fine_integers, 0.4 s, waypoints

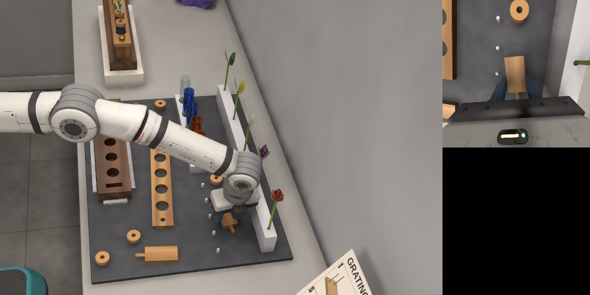R 776 -151 28, -3 21 -98, 99 16 0, 39. Base. Camera 481 -999 1154, 21 68 -70, 98 -20 9
77632,-15144,2820,-19327,-22618,-2090,3886,0,0,0

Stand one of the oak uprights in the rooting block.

77602,-15210,3431,-19552,-22473,-1982,2899,2,0,0
